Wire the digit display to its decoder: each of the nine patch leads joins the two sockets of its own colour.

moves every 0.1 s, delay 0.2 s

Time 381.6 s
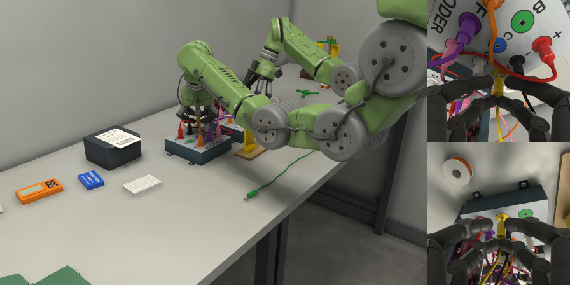C526 R529616576461590482556507417012t518486631i518514630m482507643r482495643e598582529 L487616539500587550400500499012t518514631i518486630m482492645r482505643e535584450

hold
hold
hold
R500505499 L501502500494500500500
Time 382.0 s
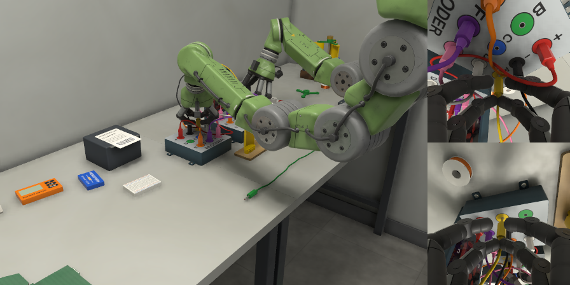C526 R529616576461590482556507417012t518486631i518514630m482506643r482495642e598582529 L487617539500587549400500499012t518514631i518486630m482492645r482505643e534584450

R500508499 L501504500489500500500
R501509499m500486493 L501506500491500500500
R501509499 L501508499m500514493
R502510498m500486493r500512495 L502510497
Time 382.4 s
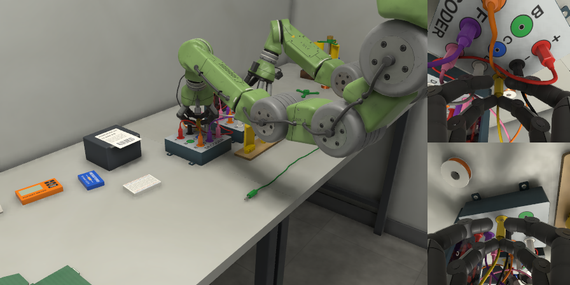C526 R529618576461590482556508417012t518486631i518514630m482506642r482493643e598583528 L487618539499591541400500499012t518514631i518486630m482492644r482505643e533579454

R502513497 L502513497
R501514497 L501513498
R502516497 L502514498
R502519497 L503516497r500490497
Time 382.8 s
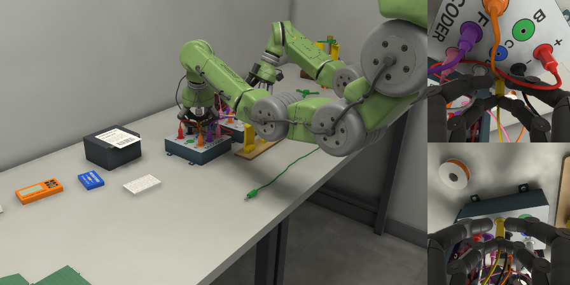C526 R529619576460590482556509417012t518486631i518514630m482505641r482493642e599584528 L487619538499591541400499499012t518514631i518486630m482493644r482506642e534580454

R502520497 L503518497r500484495
R502520497 L503521497
R503523497 L504523496
L504524496r500484495
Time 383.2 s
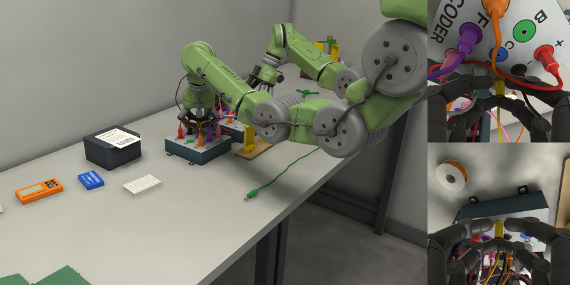C526 R530620576459589483556510418012t518486631i518514630m482504640r482492642e599585527 L488620538498591542400498499012t518514631i518486630m482493644r482506642e534582453

R502521498 L504523497
R501516499 L502517498
R499509500 L501511499
R498503501 L499504500
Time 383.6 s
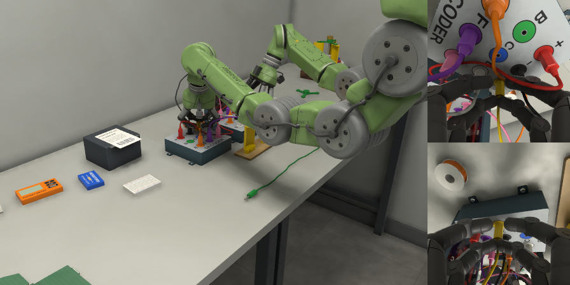C526 R530620575458589483556510417012t518486631i518514630m482503640r482491641e599585527 L487620538498590543400498499012t518514631i518486630m482493644r482505642e534582453

R497498502 L499499501r500490496
R498497501 L500499501r500489495
L501500499r500493496
Lm500515493r500494497
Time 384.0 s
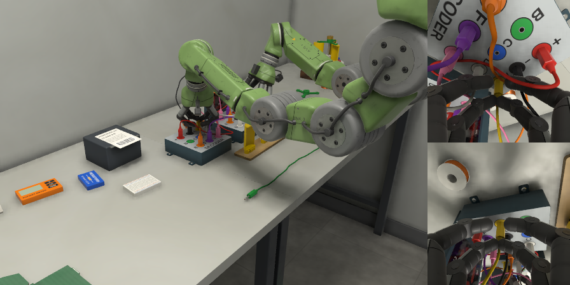C526 R529619576461590481556507417012t518486631i518514630m482505642r482493643e598584528 L487619539499592540400500499012t518514631i518486630m482491645r482504643e534580454

Lm500516492r500495497
Lm500515493r500494498
L500501499m500491502r500509504
Lm500491502r500511504
Lr500510504
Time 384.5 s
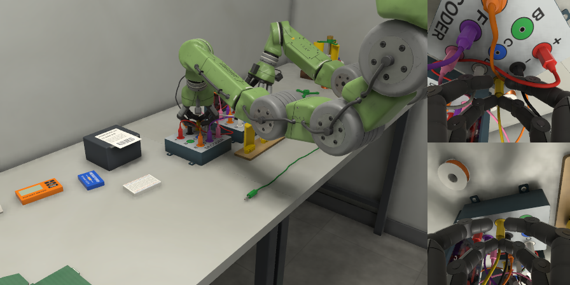C526 R529619576461590482556507417012t518486631i518514630m482506642r482493643e598583528 L487619539499592540400500499012t518514631i518486630m482493644r482506643e534580454

Lr500507502
Lr500503501
Lr500501500
hold
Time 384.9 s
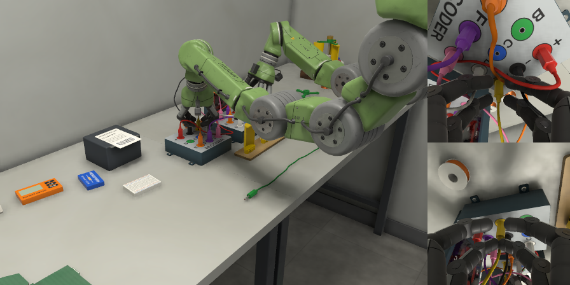C526 R529619576461590482556507417012t518486631i518514630m482506642r482493643e598583528 L487619539500592539400500499012t518514631i518486630m482484646r482515646e534580454

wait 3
Rm500505503r500492503
Rm500509504r500491503
Rm500510504
hold
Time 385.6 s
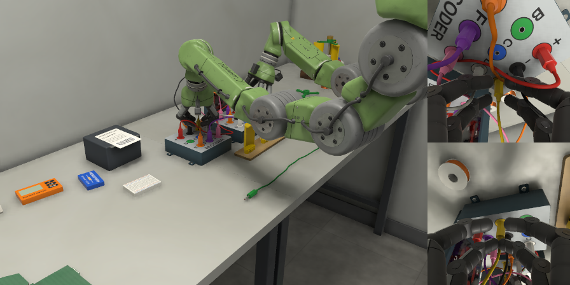C526 R529619576461590482556507417012t518486631i518514630m482507643r482491645e598583528 L487619539499592539400500499012t518514631i518486630m482484646r482516646e534580454

Rm500509503
Rm500513504
Rm500517505
Rm500508503
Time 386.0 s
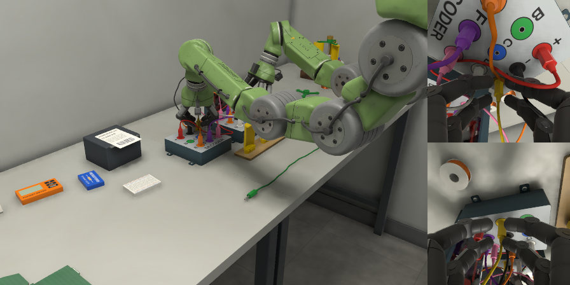C526 R529619577461590482556508417011t518486631i518514630m482513645r482484646e598583528 L487619539500592539400500499012t518514631i518486630m482484646r482516646e534580454

Rm500497499
Rm500491498
Rm500492498
hold
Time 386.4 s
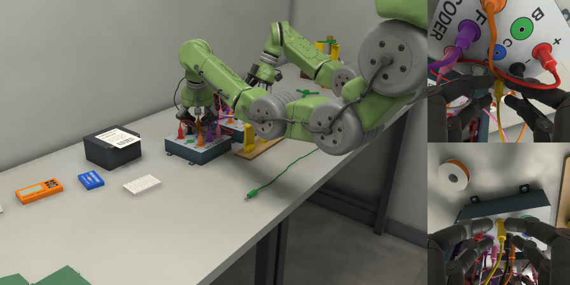C526 R529619576461590482556507417011t518486631i518514630m482524649r482484646e598584528 L487619539500592539400500499012t518514631i518486630m482484646r482516646e534580454

R500498499m500498499 L500498498
R501491500501499499500 L500490498499501500500
R503481500502498498500 L500481496497502501500
R504471500503498498500 L501471495495502502500
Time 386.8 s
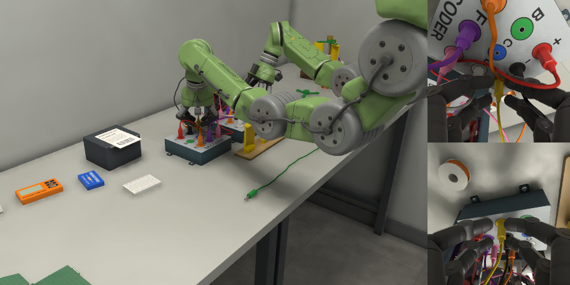C526 R529619576462591482556507418011t518486631i518514630m482517647r482484646e598583528 L487619538500592539400500499012t518514631i518486630m482484646r482516646e533579455

R505466501503498498500 L501466494494503503500
R506465501504497497500 L500465492493504504500
R507469501504496496500 L500469489492505504500
R507476500505495495500 L499475486490505504500
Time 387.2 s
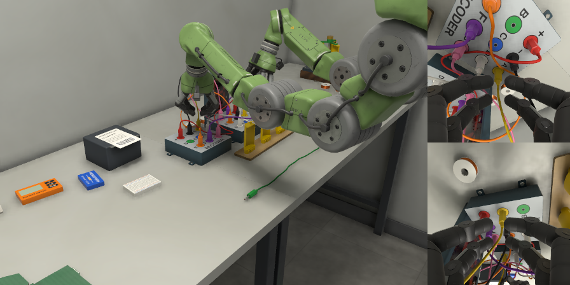C526 R530608577464592484558509419011t518486631i518514630m482516647r482484646e597578529 L487608537498594534400497502012t518514631i518486630m482484646r482516647e533573457

R508483499506495494500 L498482482488506505500
R509490498507494494500 L498489478486507506500
R510495497508493494500 L498494475485508506500
R511497497508493493500 L498496474484508507500
